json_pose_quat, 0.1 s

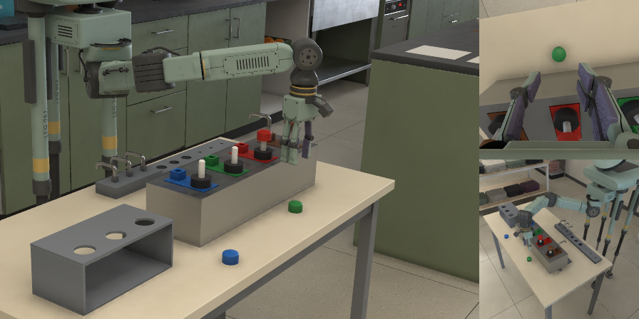R 832 15 148, -1 0 -100, -15 -99 0, 54. Base. Camera 1715 -1606 753, -51 79 -32, 83 56 5
{"arm": {"position": [0.832, 0.015, 0.148], "rotation": [0.001, 0.997, -0.076, -0.004], "gripper": 0.054}, "base": [0.000, 0.000, 0.000]}

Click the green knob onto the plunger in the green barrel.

{"arm": {"position": [0.836, 0.015, 0.100], "rotation": [0.000, 1.000, -0.030, 0.002]}}
